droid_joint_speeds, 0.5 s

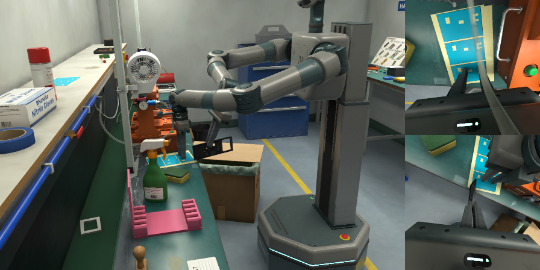R joints 86 -11 -100 83 68 -87 80, 584 186 73, 33 -8 -94, 24 -96 17, 5. L joints 76 24 -87 75 78 -84 62, 703 149 13, 0 0 -100, 20 -98 0, 31. Torso joints 634. Base. Camera 780 1654 632, -11 -94 -33, -99 13 -3

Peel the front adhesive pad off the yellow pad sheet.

[0.00, 0.00, 0.00, 0.00, 0.00, 0.00, 0.00, 1.00, 0.00, 0.00, 0.00, 0.00, 0.00, 0.00, 0.00, 0.75, 0.000, 0.000, 0.000, 0.000]
